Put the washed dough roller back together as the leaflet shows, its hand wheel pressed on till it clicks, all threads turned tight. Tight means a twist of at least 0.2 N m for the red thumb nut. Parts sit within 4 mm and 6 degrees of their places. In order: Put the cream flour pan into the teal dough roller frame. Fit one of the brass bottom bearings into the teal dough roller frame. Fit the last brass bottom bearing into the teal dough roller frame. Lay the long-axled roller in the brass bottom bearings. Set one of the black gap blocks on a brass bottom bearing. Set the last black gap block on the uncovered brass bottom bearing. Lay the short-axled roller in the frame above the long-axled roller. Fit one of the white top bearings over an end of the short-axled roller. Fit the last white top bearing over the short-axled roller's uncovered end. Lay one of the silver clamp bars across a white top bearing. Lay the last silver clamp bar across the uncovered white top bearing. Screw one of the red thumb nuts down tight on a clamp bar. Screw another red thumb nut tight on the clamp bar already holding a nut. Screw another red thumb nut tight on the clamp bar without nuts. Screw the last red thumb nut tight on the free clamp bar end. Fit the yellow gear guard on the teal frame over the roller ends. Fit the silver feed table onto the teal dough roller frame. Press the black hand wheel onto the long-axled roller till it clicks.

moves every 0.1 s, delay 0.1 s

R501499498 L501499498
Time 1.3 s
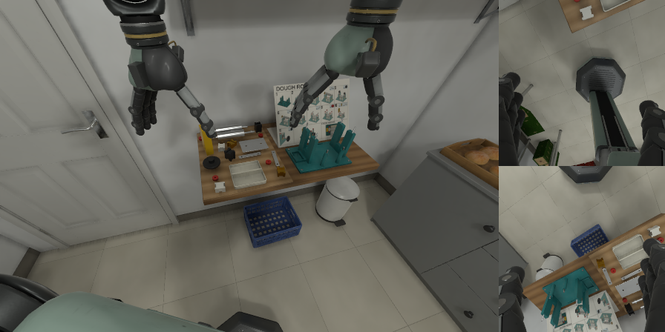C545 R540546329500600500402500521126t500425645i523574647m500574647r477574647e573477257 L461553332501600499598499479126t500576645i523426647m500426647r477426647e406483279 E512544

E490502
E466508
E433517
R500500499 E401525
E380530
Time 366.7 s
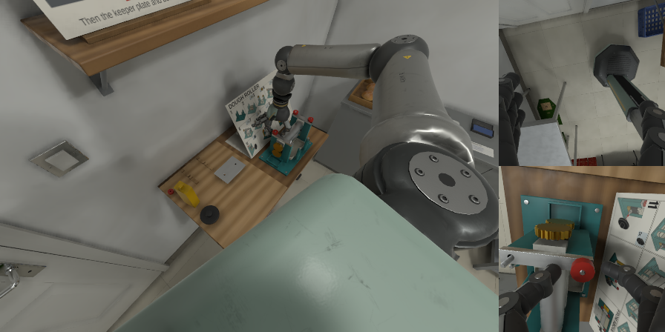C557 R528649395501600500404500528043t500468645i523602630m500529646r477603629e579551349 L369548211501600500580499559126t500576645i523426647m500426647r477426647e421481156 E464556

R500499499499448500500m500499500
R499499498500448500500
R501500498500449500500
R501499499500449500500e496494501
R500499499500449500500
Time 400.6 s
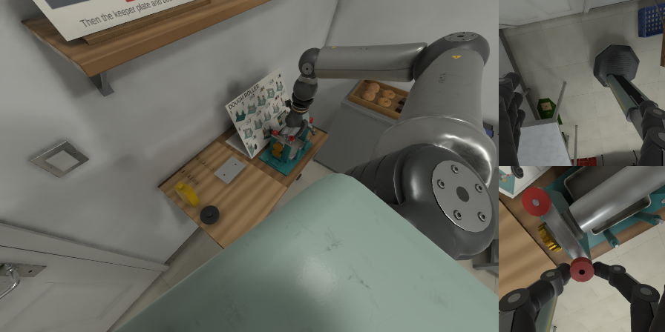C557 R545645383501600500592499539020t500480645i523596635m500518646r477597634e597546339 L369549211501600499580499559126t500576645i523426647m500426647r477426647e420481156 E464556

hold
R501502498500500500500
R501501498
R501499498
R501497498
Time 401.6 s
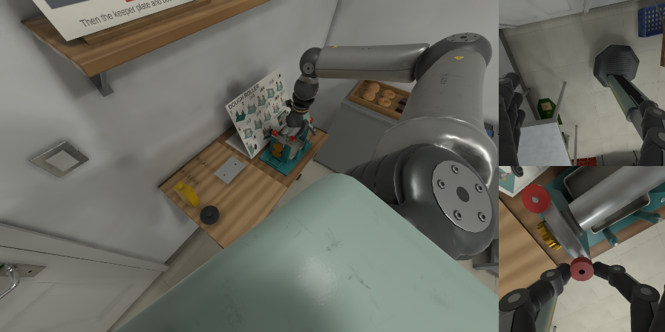C557 R545645382501600500592499539020t500480645i523596635m500518646r477597634e597546338 L369549211501600500580499559126t500576645i523426647m500426647r477426647e420481156 E464556

R500504499
R500503499
hold
hold
hold
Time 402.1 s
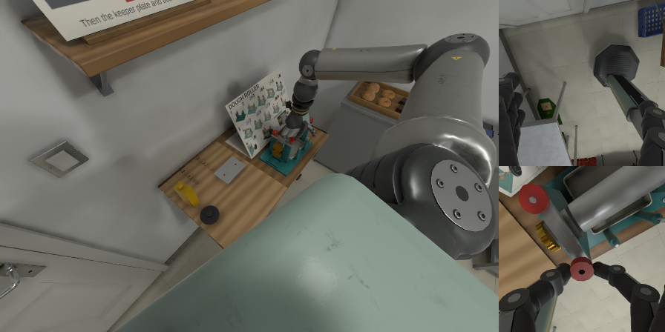C557 R545646382501600500592499539020t500480645i523596635m500518646r477597634e597547339 L369549211501600500580499559126t500576645i523426647m500426647r477426647e420481156 E464556

R500502500
R499505501
R499505501
R500503499501504500500
R500501499501522500500
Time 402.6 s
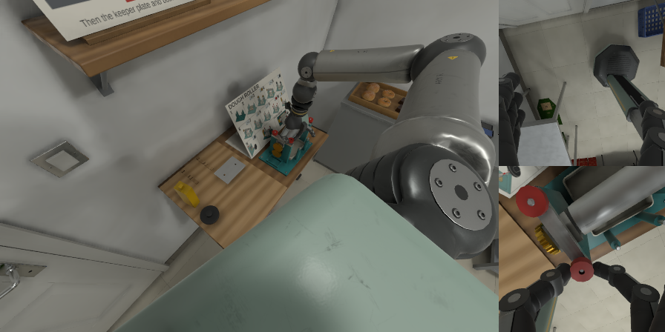C556 R545648383501600499592499539020t500480645i523596635m500518646r477597634e596547340 L369549211501600500580499559126t500576645i523426647m500426647r477426647e420481156 E464556

R500499500501541500500
R500499500501550500500
R500499500501552500500
R500499500500552501500e499499500
R500499500500552501500
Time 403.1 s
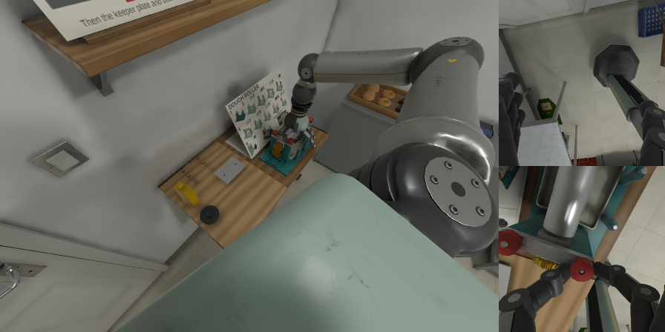C556 R545649383501600500595499469020t500480645i523596635m500518646r477597634e596548339 L369549211501600500580499559126t500576645i523426647m500426647r477426647e420481156 E464556

R501499500501551500500
R501499500501551500500
R501499500500552500500
R501499500500552500500
R501499500500552500500
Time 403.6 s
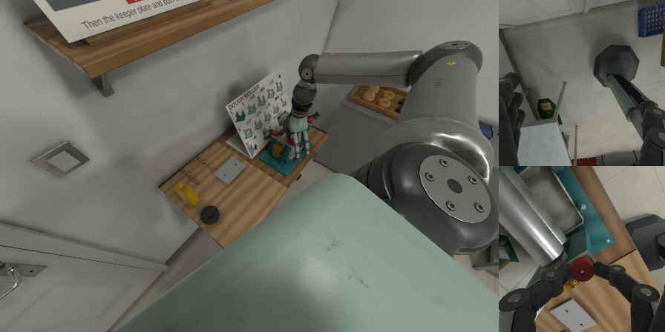C556 R545649383501600500517500401020t500480645i523596635m500519646r477597634e597550339 L369549211501600500580499559126t500576645i523426647m500426647r477426647e420481156 E464556

R501499500501552500500e498499501 Le499501501
R501499500501552500500
R501499500500552500500
R501499500500552500500
R501499500500552500500
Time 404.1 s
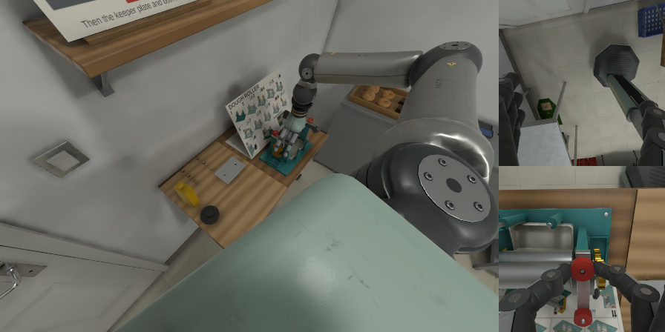C556 R545649383501600500435501424020t500481645i523596635m500519646r477597634e597550339 L369549211501600500581499559126t500576645i523426647m500426647r477426647e420481156 E464556

R501499499501551500500
R501499499501552500500
R500499500500552500500e499499501
R500499500500552500500
R500499500500551500500
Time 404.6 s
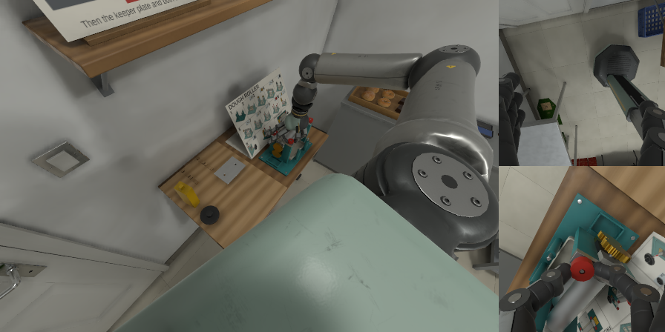C556 R545649383501600500401501513020t500481645i523596635m500519646r477597634e597551339 L369549211501600500581499559126t500576645i523426647m500426647r477426647e420481156 E464556

R501499500501552500500
R501499500501552500500
R500499500500552500500e499499501
R500499500500552500500
R500499500501552500500
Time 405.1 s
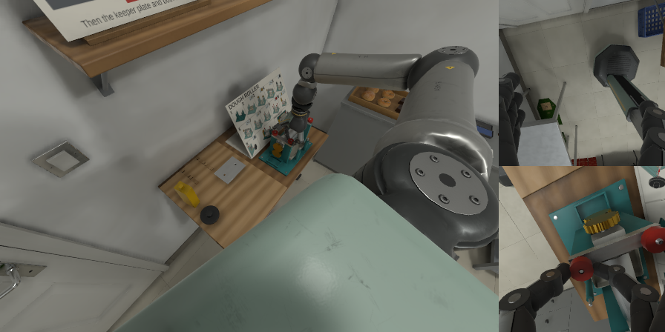C556 R545649383501600500465501594020t500480645i523596635m500518646r477597633e597551339 L369549211501600500580499559126t500576645i523426647m500426647r477426647e420481156 E464556

R501499500501551500500
R501499500501548501500
R500499500500530500500
R500499500500510500500
hold
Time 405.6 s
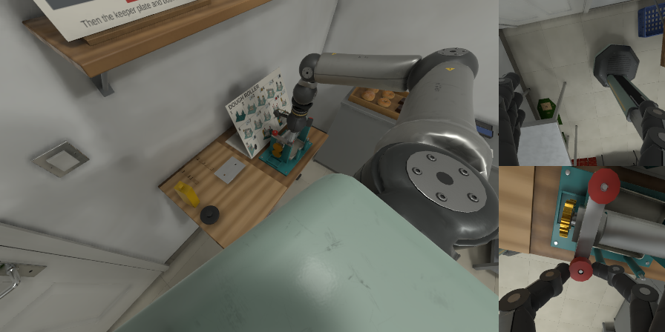C556 R545649383501600500539500592020t500479645i523596635m500517646r477597633e597552339 L369549211501600500580499559126t500576645i523426647m500426647r477426647e420481156 E464556

hold
R500499500500498500500t500508497i500504497m500489496r500503498
R500499500500497500500t500503499i500501499m500496499r500501499
R500500499500494500500t500499500i500499501m500501500r500499500
R500501498501487500500
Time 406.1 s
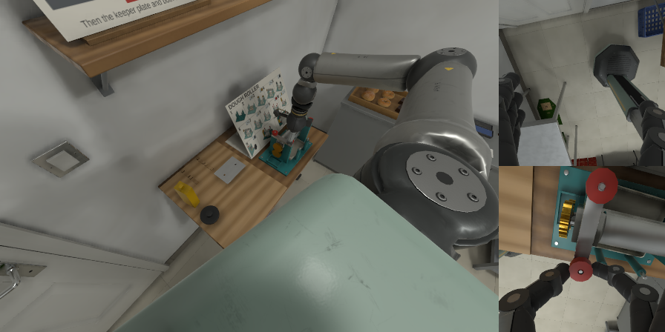C556 R545649383501600500536500593022t500478645i523598633m500518646r477598633e597552339 L369549211501600500580499559126t500576645i523426647m500426647r477426647e420481156 E464556

R500501498500471500500t500499500m500501500e500497501
R500500498500454500500t500499500m500501500
R500499498500446500500t500497500m500503500
R501499498499445500500t500493500i500502498m500508500r500502499
R500499499499445500500t500492499i500504496m500508500r500504498e498497501
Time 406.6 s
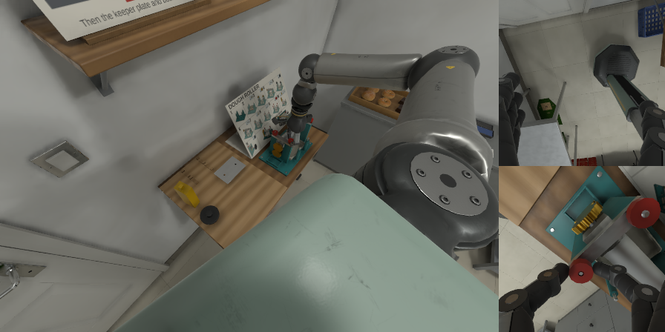C557 R545649383501600500465500594027t500476645i523596635m500521646r477596633e597552338 L369549211501600500581499559126t500576645i523426647m500426647r477426647e420481156 E464556

R500499499500445500500t500495499i500505496m500506500r500505497
R500499499500446500500t500498500i500505496r500503498
R500500498500445500500r500502498
R500499499500445500500i500501499e499497501
R501499499500445500500
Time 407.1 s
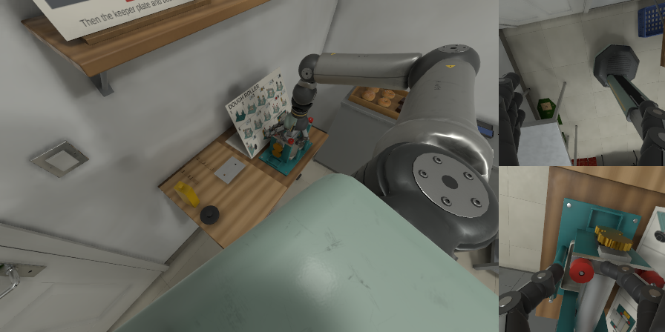C557 R545650383501600500402501518040t500470645i523602630m500528646r477601630e597551338 L369549211501600500580499559126t500576645i523426647m500426647r477426647e420481156 E464556

R500499499500445500500
R500500498500445499500i500502498
R500499499500446500500e498496502 Le499501501
R500499499500445500500
R500498499500445500500
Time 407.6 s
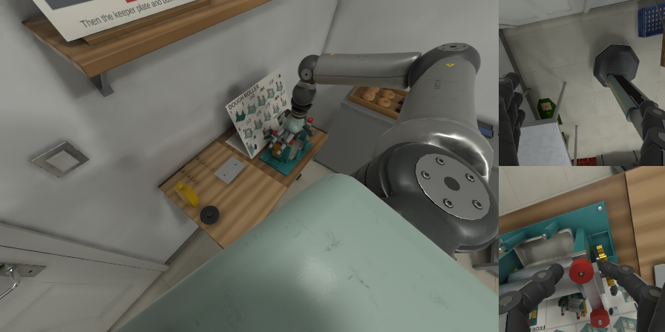C557 R545650383501600500428501431040t500470645i523601631m500528646r477602629e597550339 L369549211501600500580499559126t500576645i523426647m500426647r477426647e420481156 E464556

R500499498500445500500
R500499499500446500500
R500499499500446500500e498497501
R500499499500446500500
R500499498500445500500
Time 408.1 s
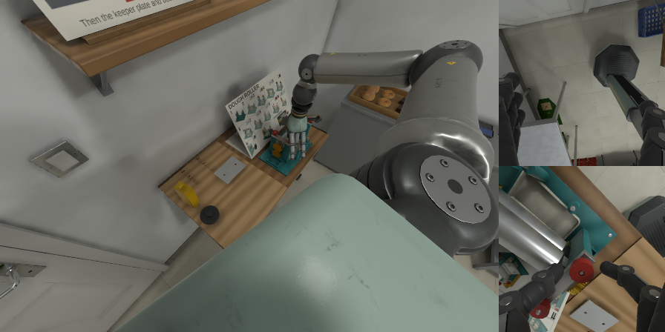C557 R545649383501600500534500406040t500470645i523601631m500528646r477602629e597549339 L369549211501600500580499559126t500576645i523426647m500426647r477426647e420481156 E464556

R500500498500446500500
R500499499500445500500e497496501
R500499499500445500500
R500499499500446500500
R501500498500446500500
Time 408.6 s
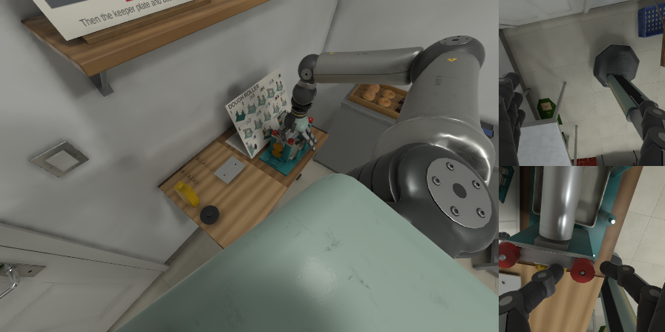C557 R545649383501600500596499471040t500470645i523601631m500528646r477602629e596548339 L369549211501600500580499559126t500576645i523426647m500426647r477426647e420481156 E464556

R500499499500446500500e498496501
R500499499500445500500
R500498499500449500500
R501499498500469500500
hold
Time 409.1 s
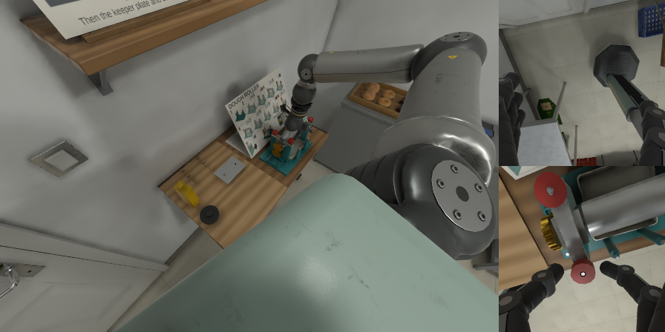C557 R545649383501600500575499567040t500470645i523601631m500528646r477602629e596546339 L369548211501600500580499559126t500576645i523426647m500426647r477426647e420481156 E464556

hold
R500499499500500500500
hold
Rt500509500i500503497m500490501r500501499
Rt500510500m500490502
Rm500489501
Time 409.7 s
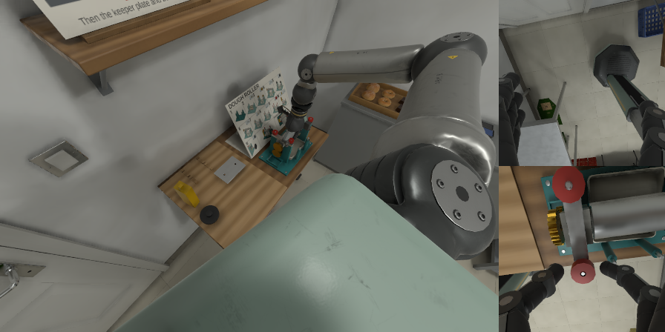C557 R545649383501600500568499574033t500474645i523601631m500524647r477603629e596546339 L369548211501600500580499559126t500576645i523426647m500426647r477426647e420481156 E464556

Ri500503497m500487499
Rm500486498
Rt500503499m500485497
Rt500505499
Rt500506498
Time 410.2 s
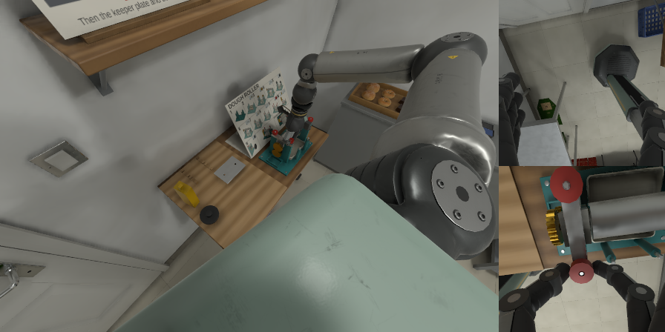C557 R545649383501600500568499573022t500478646i523601631m500518649r477603628e596546339 L369548211501600500580499559126t500576645i523426647m500426647r477426647e420481156 E464556

Rt500508497
Rt500510497
Rt500511496
hold
hold
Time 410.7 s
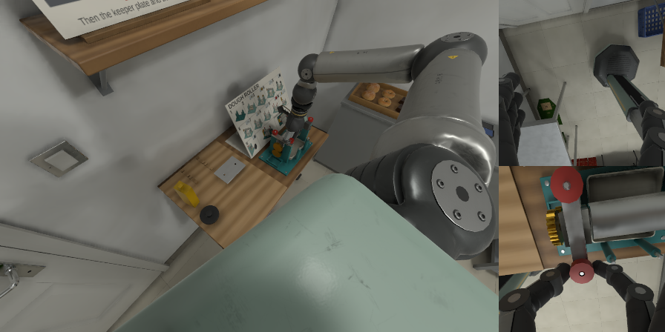C557 R545649383501600500568499573021t500480645i523601631m500519650r477603628e596546339 L369548211501600500580499559126t500576645i523426647m500426647r477426647e420481156 E464556

R500499498500522500500
R500499498500544500500
R500499499500551500500e499500501
R500499499501552500500
R500499499501552500500
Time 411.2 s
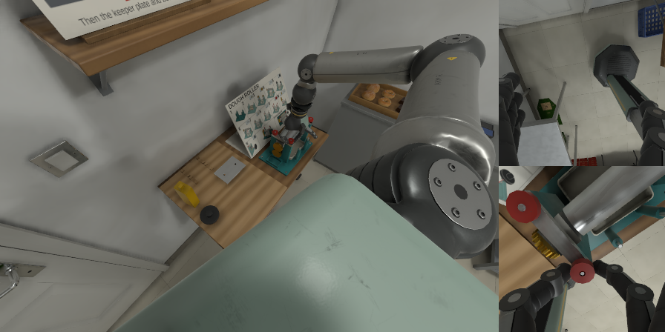C557 R545649383502600500599498511021t500481645i523601631m500519650r477603628e596547339 L369548211501600500580499559126t500576645i523426647m500426647r477426647e420481156 E464556

R500499498500552501500
R500499498500552501500
R500499499500552500500e498499501
R500499499500553500500
R500499498501552500500t500500501
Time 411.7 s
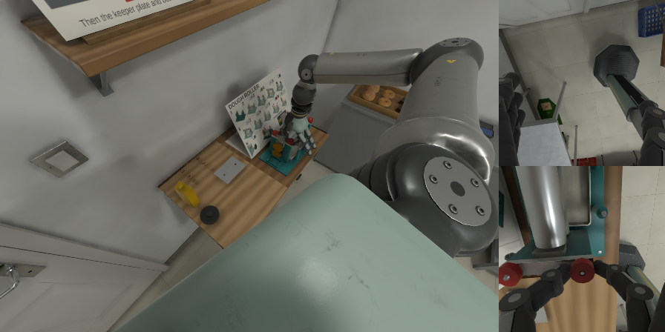C557 R545650383501600500571499429020t500481645i523601631m500519650r477603628e596549339 L369549211501600499580499559126t500576645i523426647m500426647r477426647e420481156 E464556

R501499498501552500500
R501499499500552500500
R500500500500552500500t500503499
R499500500500552500500t500506497e499499501
R500499501501553500500t500508496
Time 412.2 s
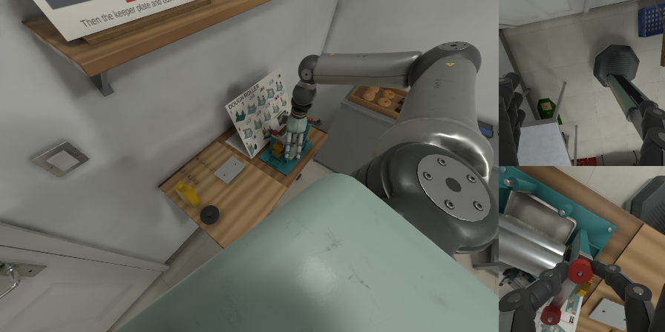C556 R545650383501600500479500402021t500478646i523601631m500516649r477603628e597550339 L369549211501600500580499559126t500576645i523426647m500426647r477426647e420481156 E464556

R500499500501552500500
R500499500501552500500
R501498500500552500500t500502500
R501498500500552500500t500503500e500499501
R501499500501552500500t500505500
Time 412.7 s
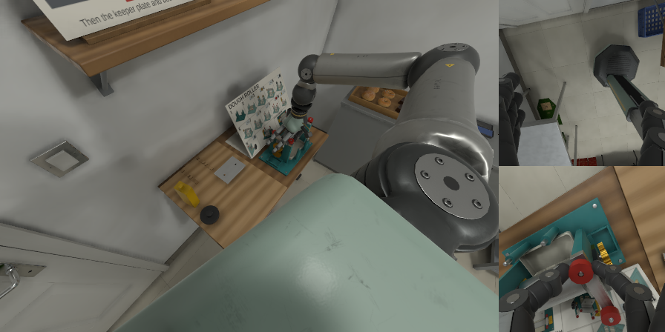C557 R545650383501600500404501473021t500478645i523601631m500517649r477603628e597550339 L369549211501600500580499559126t500576645i523426647m500426647r477426647e420481156 E464556

R501499499501552500500t500507500
R502499500501552500500t500510499
R502499502501553500500t500511497
R503499505501552500500t500512496e499498501 Le499500501
R505499507501553499500t500509495
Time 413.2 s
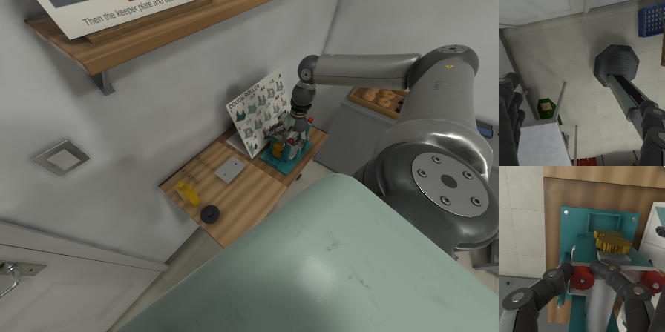C556 R544649382500600499423501564015t500484645i523601630m500516650r477603628e597551340 L369549211501600500580499559126t500576645i523426647m500426647r477426647e421481157 E464556

R507499508502555499500t500505495
R511501508502555499500t500499496
R511501504501553499500t500497497
R511500501500553499500t500495499
R511500498500550499500t500496501
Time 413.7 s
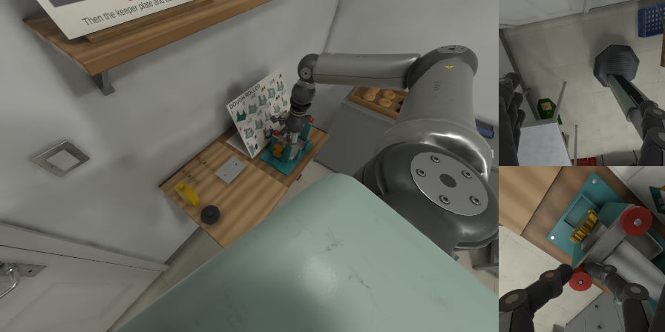C557 R543649383500600500503500600013t500480643i523601630m500511648r477603628e598551338 L369549211501600499580499559126t500576645i523426647m500426647r477426647e421481156 E464556

R510500495500530498500t500497504
R508501494499510499500t500500505
Rt500505505
hold
Rt500504498i500502498m500493498
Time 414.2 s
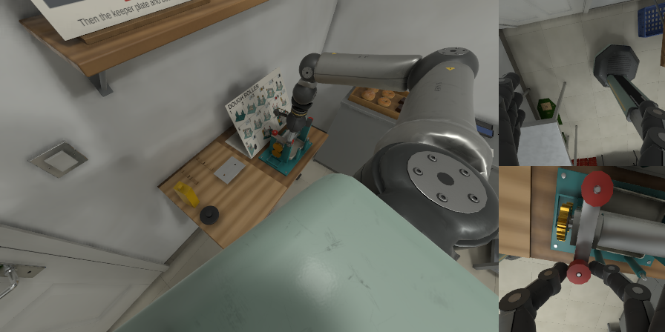C557 R544649383500600501540499592021t500477649i523601630m500515649r477603628e597552338 L369548211501600500580499559126t500576645i523426647m500426647r477426647e420481156 E464556

R502501496500498499500t500500497i500501499m500497499
R502501496500497499500t500498498i500501500m500499500
R502500496499494500500t500497499e498496502 Le499500501
R501499497499487500500i500501499m500499499
R500499498500470500500t500497500i500499501m500499499
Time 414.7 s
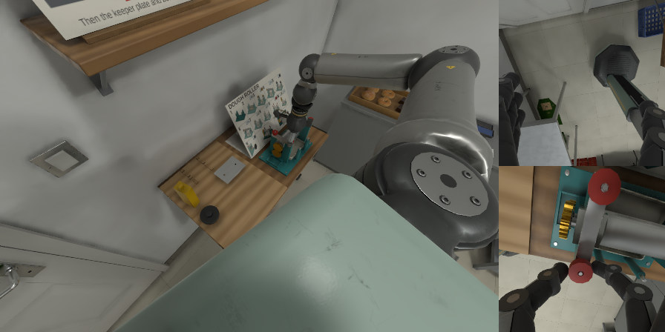C557 R545649383501600500533499594025t500475647i523601630m500518650r477603628e597551338 L369548211501600500580499559126t500576645i523426647m500426647r477426647e420481156 E464556

R500499497500454500500t500496500i500498502m500501499
R500499498500447500500t500495499i500501500m500505498
R500499498500445499500t500494499m500509497r500500501
R500499498500445499500t500494498m500511496
R497498498499444500500t500497499m500508497e498496502
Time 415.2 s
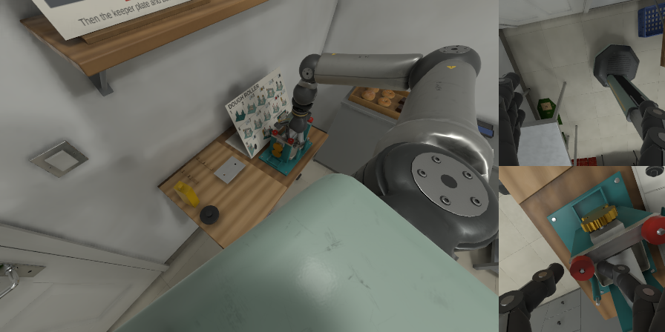C557 R546649383502600501447500585040t500469646i523602630m500527648r477604628e597551338 L369548211501600499580499559126t500576645i523426647m500426647r477426647e420481156 E464556

R494498496499444501500t500500499i500501499m500504497
R491497493499443501500t500502500m500503499
R489496487498443500500t500503500m500503500
R495496492500443499500t500503500i500502498
R500498498499444500500m500498502e498496501
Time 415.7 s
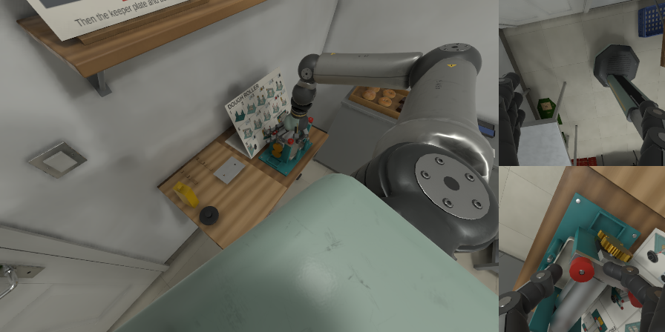C557 R544649382501600501400501498044t500469645i523601631m500531645r477603629e597550338 L368548210501600500580499559126t500576645i523426647m500426647r477426647e420481155 E464556

R503501501499444500500m500497502
R503501503499445500500m500496502
R502501501499445500500
R500499500500445500500
R499498498500445500500e499496501
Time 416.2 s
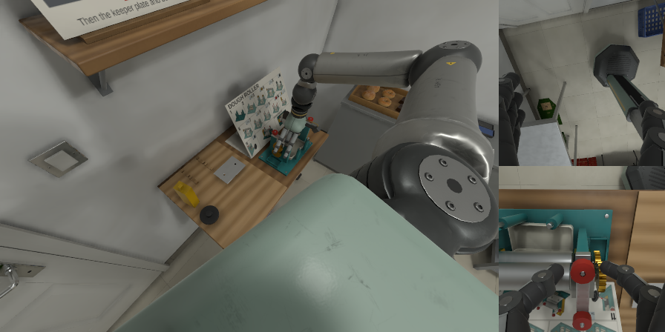C557 R545649382501600500452500412040t500471645i523601631m500528647r477603629e596550338 L369548211501600499581500559126t500576645i523426647m500426647r477426647e419481155 E464556

R499498497500445500500
R499498498500446500500
R500500498500445500500
R500500499500445500500e497496501
R501499500500446500500 Le502498503
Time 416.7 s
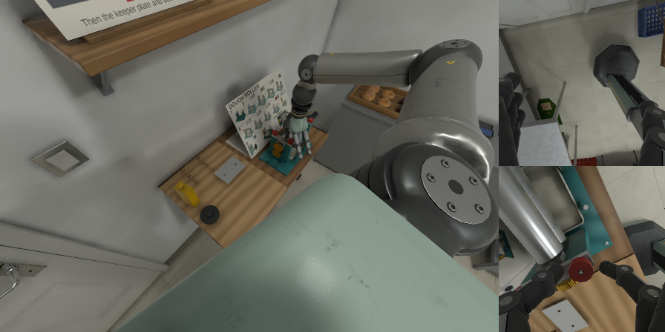C557 R545650383501600500561499421039t500471645i523601631m500527647r477603629e596549339 L369549211501600500580499559126t500576645i523426647m500426647r477426647e420481156 E464556

R500499499500445500500
R500500498500445500500
R500499498500445500500e497496501
R501499498499445500500
R500499499500445500500
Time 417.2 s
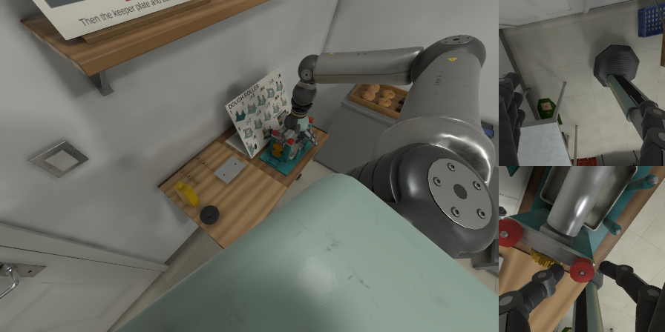C557 R545649383501600500600499503039t500471645i523601631m500527647r477603629e596547339 L369548211501600500580499559126t500576645i523426647m500426647r477426647e421481156 E464556

R500500499500446500500
R500499499500450500500
R501499499500469500500
R501499499500489500500
hold
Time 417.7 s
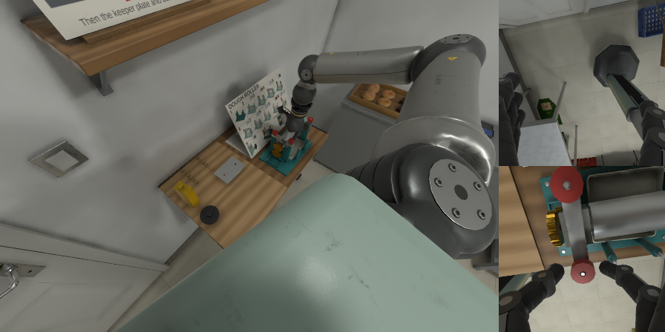C557 R545649383501600500567499574039t500471645i523601631m500527647r477603629e596547339 L369548211501600500580499559126t500576645i523426647m500426647r477426647e421481156 E464556

hold
Rt500509500i500503497m500491500r500501499
Rt500510500m500488501
Rm500488500
Ri500503497m500487499
Rt500503500m500486498
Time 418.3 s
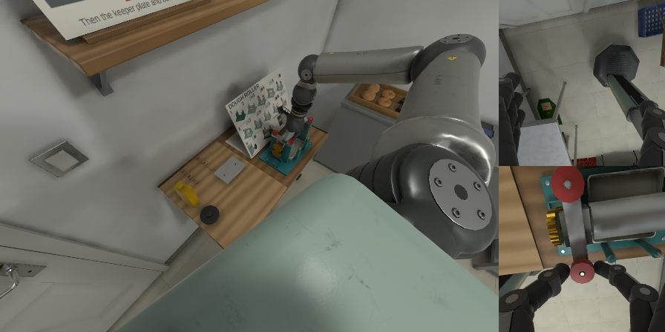C557 R545649383501600500568499574024t500478645i523601631m500520648r477604628e596547339 L369548211501600500580499559126t500576645i523426647m500426647r477426647e421481156 E464556

Rt500505499m500485497
Rt500507499
Rt500509497
Rt500511496
Rt500512495
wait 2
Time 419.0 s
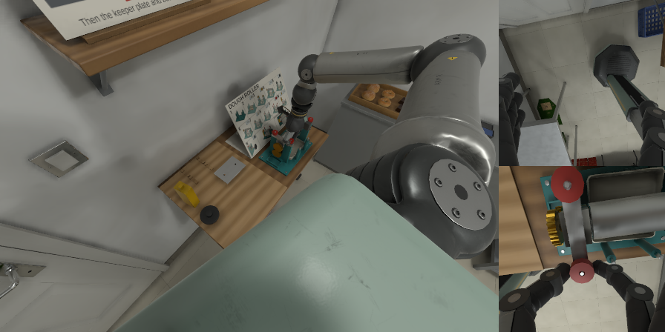C557 R545649383501600500568499574022t500480645i523601631m500519650r477604628e596547339 L369548211501600500580499559126t500576645i523426647m500426647r477426647e421481156 E464556

R500499498500522500500e498497501
R500499499500544500500
R500499499500552500500
R500499499501553500500
R500499499501552501500
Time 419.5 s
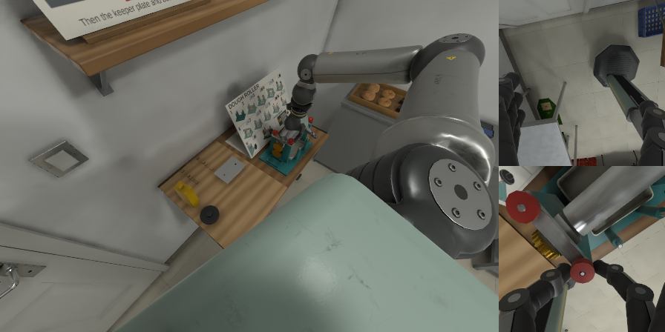C557 R545649383502600500598498521021t500480645i523601631m500519650r477604628e596547339 L369548211501600500580499559126t500576645i523426647m500426647r477426647e421481156 E464556

R500499498500552501500
R501499500500552500500t500501500e498499501
R502499503501553500500
R503499506502554499500t500502500
R506500510502554499500t500504500m500491497
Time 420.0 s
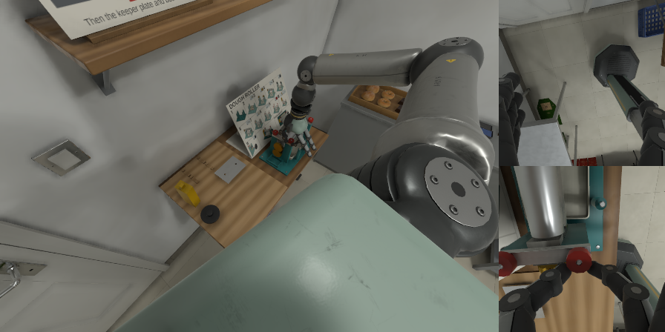C556 R545649382501600500564499423014t500480645i523601631m500511648r477604628e597549341 L369549212501600500580499559126t500576645i523426647m500426647r477426647e421481158 E464556

R506501507501553500500m500491497
R507501504501554500500t500504499
R505501502501553500500t500506498e500499500 Le500500501
R505501501500553499500t500507496
R506501500500553499500t500508495
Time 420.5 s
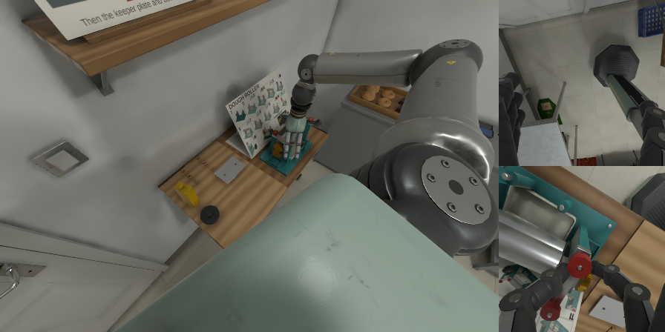C556 R544649383500600500479500402018t500479646i523601631m500515649r477604628e597549339 L369549211501600500580499559126t500576645i523426647m500426647r477426647e421481156 E464556

R506501499500552499500t500509494
R506501498500553500500
R506500497500552500500
R505500496500552499500
R504500495500553499500e499499501
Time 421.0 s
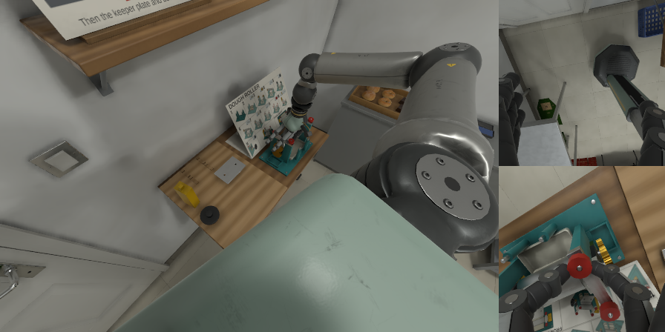C557 R544649383500600501407500464018t500479644i523601631m500515649r477604628e597550338 L369548211501600499580499559126t500576645i523426647m500426647r477426647e421481155 E464556

R503500495500552499500t500502502e499498500
R502500497500553499500t500504503e498499502
R502500501500553499500t500505504
R503500504501553499500t500508502
R506500506501554499500t500508500
